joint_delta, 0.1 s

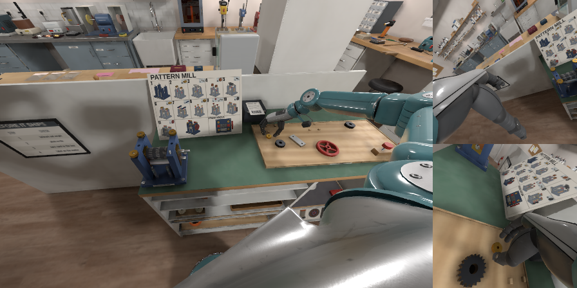R joints 71 85 -88 80 127 -43 -62, 439 -516 901, -1 0 -100, 81 58 0, 35, tips 15 22 125, 24 72 126, 6 72 125. L joints 120 48 -57 110 89 -115 59, 413 230 1322, 0 0 -100, -100 0 0, 96, tips 15 12 123, 21 -106 124, 4 -106 125. Torso joints 330. Base. Head -30 48. Camera 129 -40 1384, 58 -33 -74, -50 -87 0

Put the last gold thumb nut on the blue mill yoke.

R483489496487517515479499t500500500i500500500m500500500
